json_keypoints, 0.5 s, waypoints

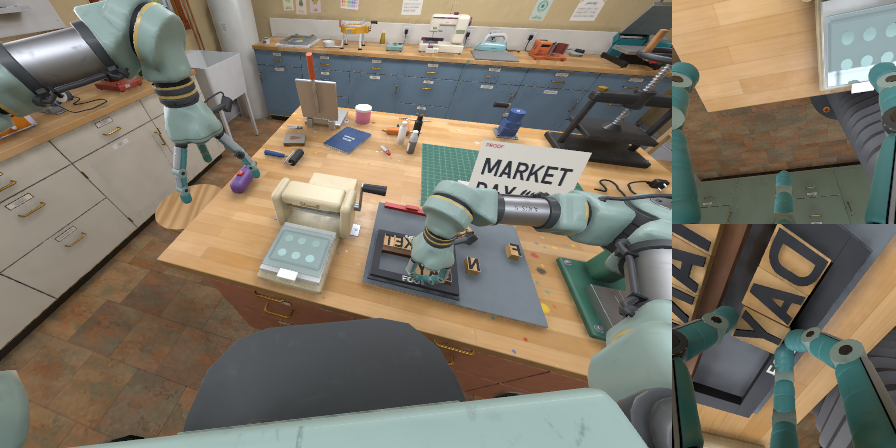R 361 -249 48, -3 -6 -100, -94 35 1, 30, tips 0 -51 148, 8 5 146, -8 5 148. L 531 217 264, 0 0 -100, 0 -100 0, 142, tips 0 82 147, 71 -41 147, -71 -41 147. Base. Camera 104 -7 560, 66 -6 -75, -9 -100 0
{"right": {"points": [365.4, -241.3, 167.9, 385.0, -257.5, 48.0, 337.8, -239.9, 48.5], "thumb": [0.0, -51.0, 147.6], "index": [8.2, 4.9, 145.6], "middle": [-7.6, 4.9, 147.8]}, "left": {"points": [531.1, 217.3, 383.7, 530.9, 136.2, 263.7, 530.9, 298.3, 263.7], "thumb": [0.0, 82.0, 146.6], "index": [71.1, -41.0, 146.5], "middle": [-71.1, -41.0, 146.5]}, "base": [0.0, 0.0, 0.000]}

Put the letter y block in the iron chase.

{"right": {"points": [365.5, -241.9, 166.7, 387.7, -259.3, 46.7, 335.1, -239.6, 47.3], "thumb": [0.0, -52.4, 146.2], "index": [8.9, 4.6, 146.4], "middle": [-13.4, 6.3, 146.5]}, "left": {"points": [531.6, 216.9, 383.6, 531.2, 135.8, 263.6, 531.2, 297.9, 263.6]}, "base": [-0.1, -0.1, 0.000]}
